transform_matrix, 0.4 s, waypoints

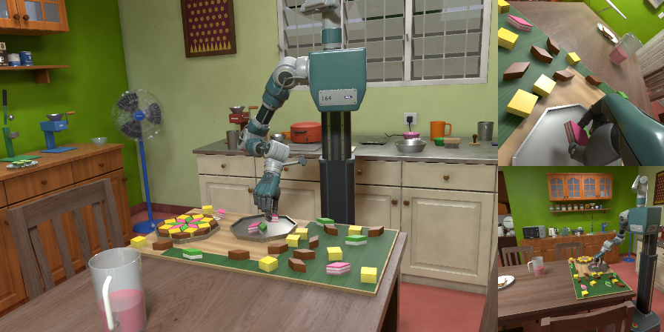R 358 -191 822, 1 0 -100, 98 -20 0, 12, tips 15 27 124, 15 65 125, 6 43 72, -10 40 63, -21 39 57. Base. Camera 1658 109 1302, -94 -27 -22, -26 96 -6
matrix: 0.199 0.980 0.005 0.358 0.980 -0.199 0.004 -0.191 0.005 0.004 -1.000 0.822; gripper: 0.012; thumb: 0.015 0.027 0.124; index: 0.015 0.065 0.125; middle: 0.006 0.043 0.072; ring: -0.010 0.040 0.063; little: -0.021 0.039 0.057
base: 0.000 0.000 0.000

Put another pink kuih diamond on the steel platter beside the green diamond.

matrix: 0.199 0.980 0.006 0.359 0.980 -0.199 0.005 -0.193 0.006 0.005 -1.000 0.796; gripper: 0.009; thumb: 0.015 0.030 0.124; index: 0.015 0.063 0.125; ring: -0.010 0.040 0.064; little: -0.021 0.039 0.058
base: 0.000 0.001 0.000
